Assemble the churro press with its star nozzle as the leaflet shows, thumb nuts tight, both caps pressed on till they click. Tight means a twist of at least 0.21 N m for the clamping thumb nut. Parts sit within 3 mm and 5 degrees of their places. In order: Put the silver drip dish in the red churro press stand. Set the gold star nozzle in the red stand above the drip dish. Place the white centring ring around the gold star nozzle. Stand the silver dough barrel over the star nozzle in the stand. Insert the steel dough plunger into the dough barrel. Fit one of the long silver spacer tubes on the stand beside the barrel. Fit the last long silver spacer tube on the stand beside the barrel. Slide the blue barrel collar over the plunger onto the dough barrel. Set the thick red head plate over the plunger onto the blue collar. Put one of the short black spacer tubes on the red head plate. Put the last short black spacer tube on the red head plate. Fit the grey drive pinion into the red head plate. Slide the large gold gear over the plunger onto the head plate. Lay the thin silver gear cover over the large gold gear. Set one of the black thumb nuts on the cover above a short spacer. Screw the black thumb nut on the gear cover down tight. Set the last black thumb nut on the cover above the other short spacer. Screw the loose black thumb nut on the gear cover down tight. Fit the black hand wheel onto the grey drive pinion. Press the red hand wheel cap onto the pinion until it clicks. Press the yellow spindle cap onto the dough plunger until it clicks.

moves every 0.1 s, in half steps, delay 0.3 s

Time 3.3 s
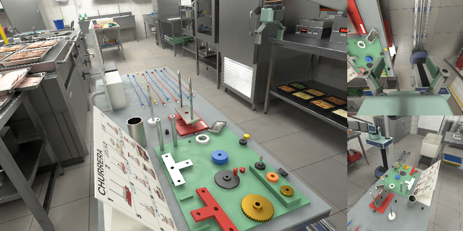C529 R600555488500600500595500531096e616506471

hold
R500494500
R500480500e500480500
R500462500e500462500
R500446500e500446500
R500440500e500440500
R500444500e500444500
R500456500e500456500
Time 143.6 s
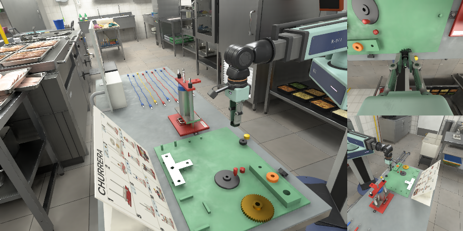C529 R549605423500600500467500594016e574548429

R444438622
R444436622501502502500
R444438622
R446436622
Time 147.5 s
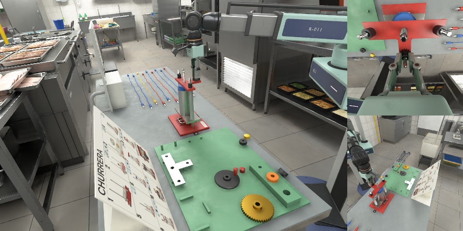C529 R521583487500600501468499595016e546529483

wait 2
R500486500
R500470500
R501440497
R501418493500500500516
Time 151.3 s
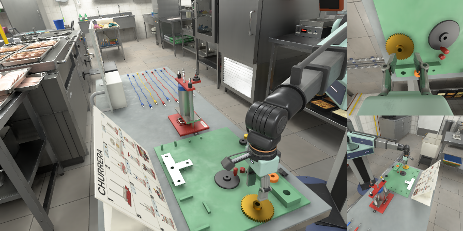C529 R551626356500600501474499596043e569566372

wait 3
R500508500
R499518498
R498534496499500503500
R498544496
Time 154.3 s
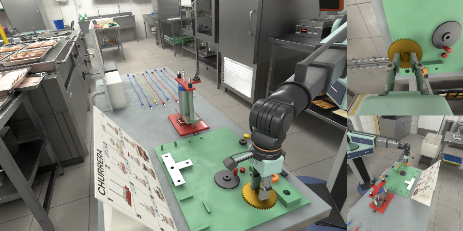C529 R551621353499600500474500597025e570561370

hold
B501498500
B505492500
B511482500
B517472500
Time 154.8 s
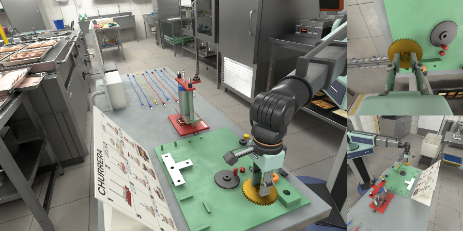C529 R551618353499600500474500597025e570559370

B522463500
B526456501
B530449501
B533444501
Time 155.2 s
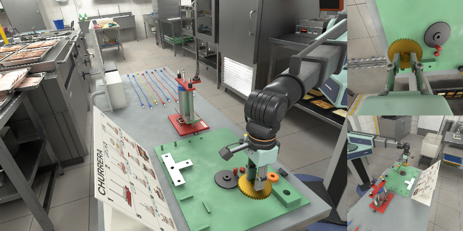C529 R548619360499600500474500597025e567559376

B535441500
B536439501
B536439501
B535441501
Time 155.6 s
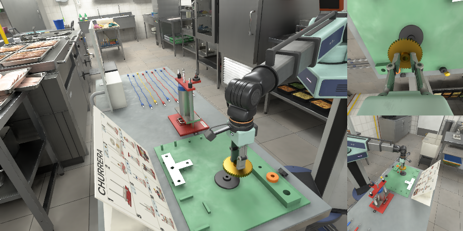C529 R541619382499600500474500597025e560559398

B533444500
B530449500
B526455501
B522462501
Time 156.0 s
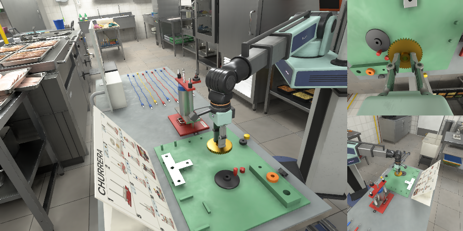C529 R532618409499600500474500596025e551559426

B517471501
B511481500
B505490500
hold
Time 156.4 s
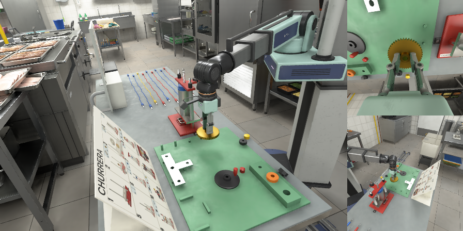C529 R525618430499600500474500596025e544559447

hold
hold
hold
hold
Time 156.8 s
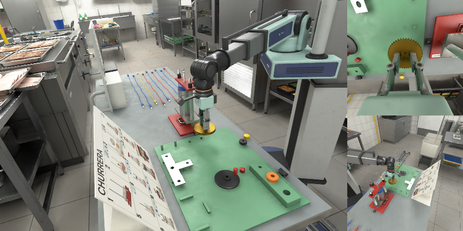C529 R524618436499600500473500596025e542559452

hold
R500484500
R500466500
R500432500
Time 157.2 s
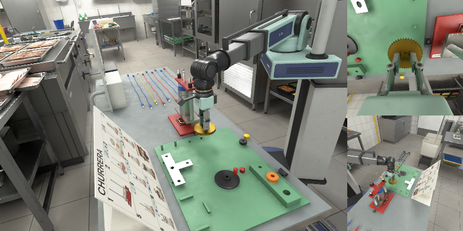C529 R524619435499600500473500596025e542559452

R500402500
R501374502
R501358502
R500350504
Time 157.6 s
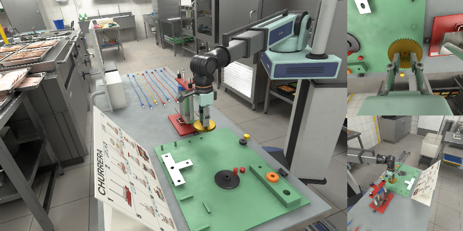C529 R523613435499600500473500596025e542556452

R497350512
R489356531
R480366554
R471384583500498500500
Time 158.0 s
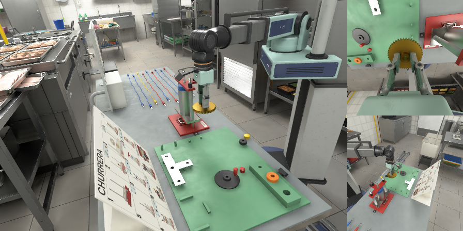C529 R523591436499600500473500596025e543538452

R462404604
R457430621500496500500
R455448631
R453460636
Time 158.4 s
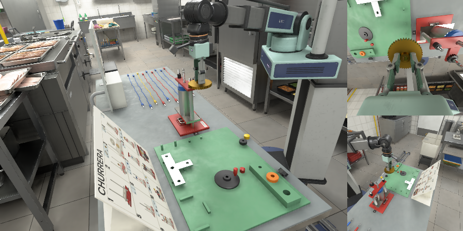C529 R520570445499600500473500596025e540520458

R453466636502498499500
R455476627502498499500
R462488608
R476506574
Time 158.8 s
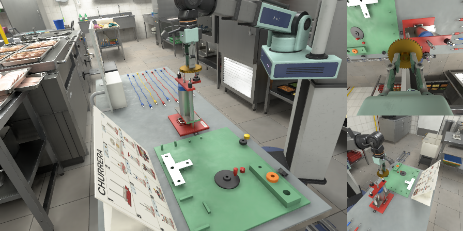C529 R513562465500600499472501596025e535512476

R487518541
R496518515
R499510503500498500500
hold
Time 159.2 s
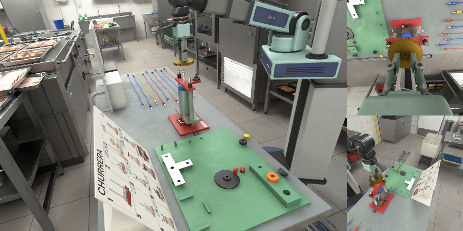C529 R507561482500600500471500596025e530510491

R500498500
hold
hold
hold
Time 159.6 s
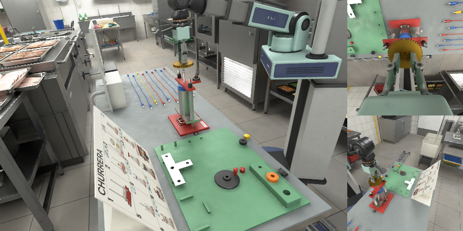C529 R507563483500600500470500595025e529512493

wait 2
R500504500
R501512497501502502500
R501522497
R502526499
R500528500
R500528500
R500530500
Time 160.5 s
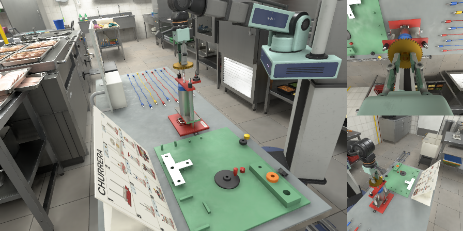C529 R507565482500600500471500596025e529514493

R502532499
R503534501
R500534500
R500534500
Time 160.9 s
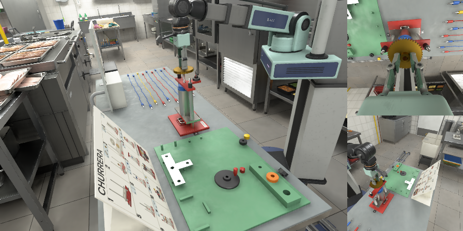C529 R507570482499600500471500596025e530518492

R500534500
R500530500
R500526500
R501522502
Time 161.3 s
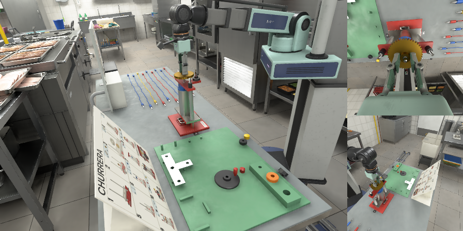C529 R507576482499600500471500596025e530523493

R501518502
R501510502
hold
hold
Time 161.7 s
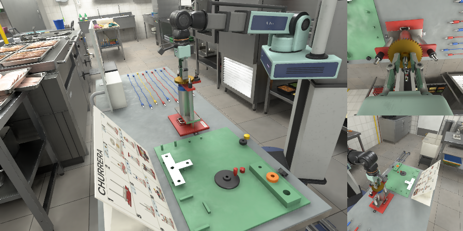C529 R507581482499600500471500596025e530528493

hold
R502500499500500500510
hold
hold
hold
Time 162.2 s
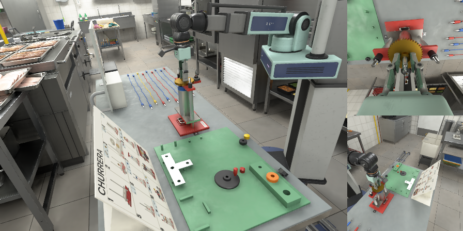C529 R507583483499600500471500596025e530529493

hold
hold
R500488500
R500470500
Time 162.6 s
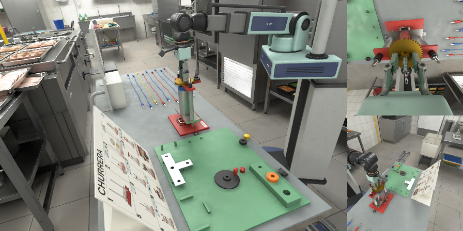C529 R507583483499600500471500596035e530529493

R499440498
R499414494500500500515
R497402477
R494406457
R490444428500498500500
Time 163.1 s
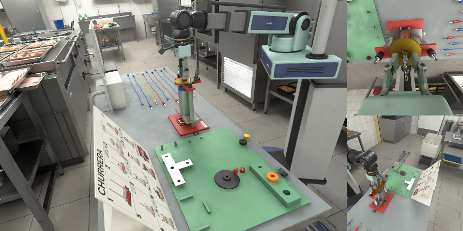C529 R507579482499600500471500596035e530526493

R488488403
R486532384
R486562377499498498500
R485576376
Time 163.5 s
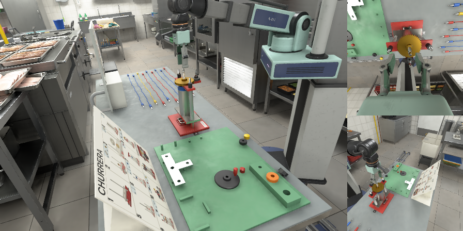C529 R506565477499600500471500596050e529514488

R488584377499498498500
R485584376500498500500
R486584377
R486584377498498501500
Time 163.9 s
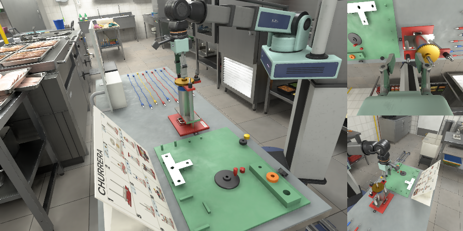C529 R504572458500600500470500595050e525519471

R488584377498498501500
R488584377
R488584377500498500500
R486584377
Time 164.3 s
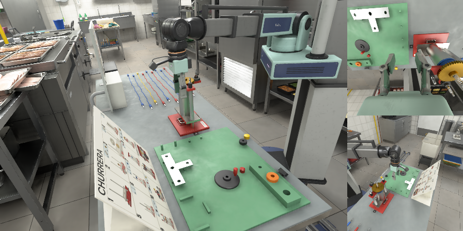C529 R502585439500600501469499595050e522531453

R485586380
R488596387497498499500
R487604401
R492612427
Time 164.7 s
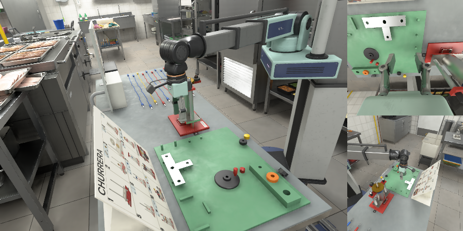C529 R499599419500600501468499595050e518542435

R495612454500498500500
R499592478
R500568491
R499538498
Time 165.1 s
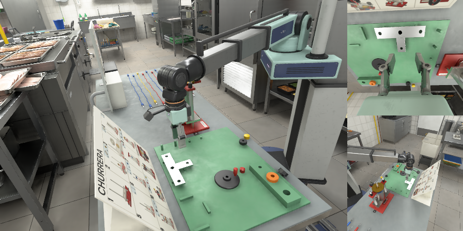C529 R497615403500600500467500594050e515556420

R500518500
hold
hold
hold
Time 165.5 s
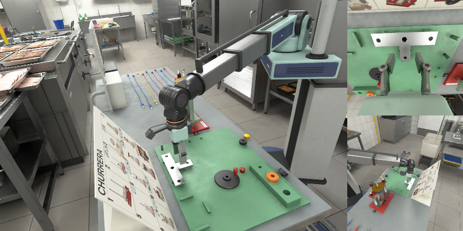C529 R497628400500600500466500594050e515568417

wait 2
R500508500
R499516498
R499530498498502501500
R497540499
R497540499
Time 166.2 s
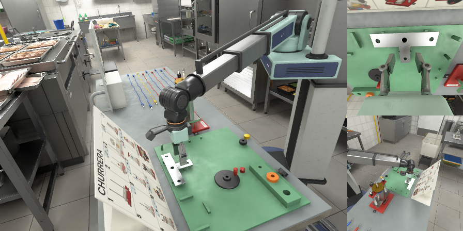C529 R497628400500600500466500594050e515568417

R498532501
R499518498
hold
hold
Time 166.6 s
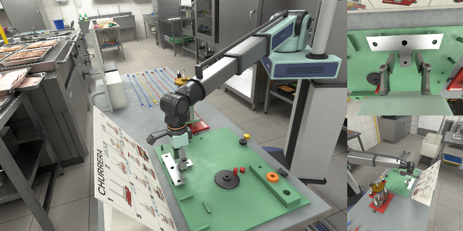C529 R497634400500600500467500594050e515573417

R500502500500500500460
R501500502500500500460
R501500502500500500460
R500500500500500500460
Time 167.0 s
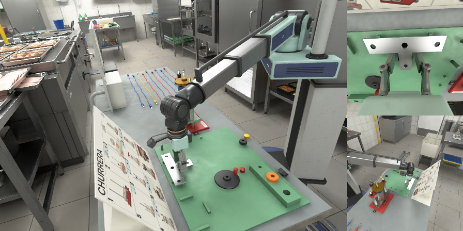C529 R497636400500600499467500594050e514575417

R500500500500500500467
hold
hold
hold
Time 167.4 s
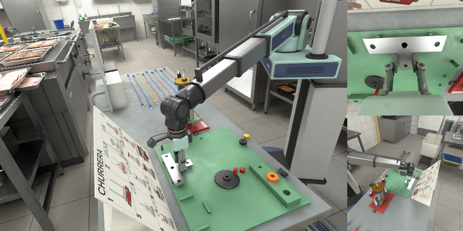C529 R497636400500600499467500594031e514575417

R500486500
R500468500
R500434500
R500402500
R500374500
R502358504
R499352513
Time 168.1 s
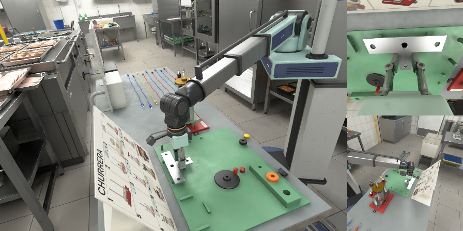C529 R497632400500600499467500594031e514572417

R499352529
R497362554
R497374578
R497394604
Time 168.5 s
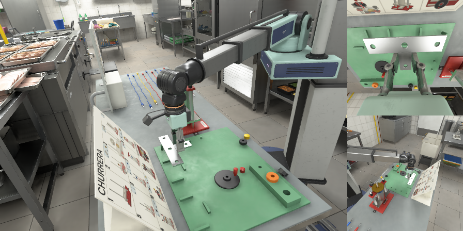C529 R497611400500600499467501594031e515553418

R498410621
R503426632502502499500
R505434637
R515440640
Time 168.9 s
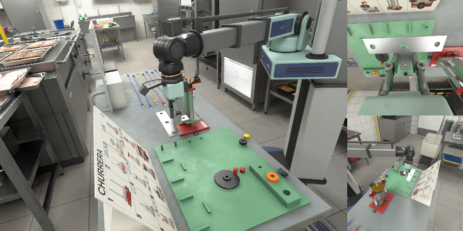C529 R496590411500600499467501594031e515535428

R522442641
R533448641
R541450639
R547454639
